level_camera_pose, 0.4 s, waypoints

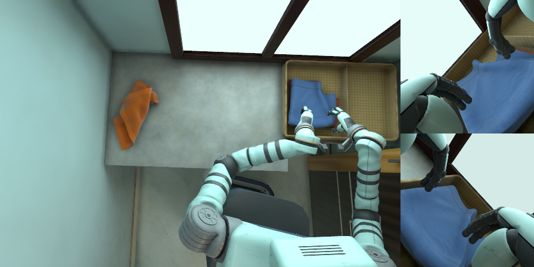R 523 1137 177, -11 99 6, -16 -8 98, 50, tips 13 8 104, 18 71 106, 3 71 105. L 408 1136 181, 11 99 6, -21 8 -97, 51, tips 12 -8 104, 17 -71 105, 4 -71 106. Base. Camera 1989, 0 99 11, 100 0 0
R631784294489599506484492598050t500500500i500500500m500500500 L602784295511599506479508403051t500500500i500500500m500500500 B500500500

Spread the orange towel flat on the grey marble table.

R631782294489599506484492598050 L602782295510599506479508403050i500499500m500499500
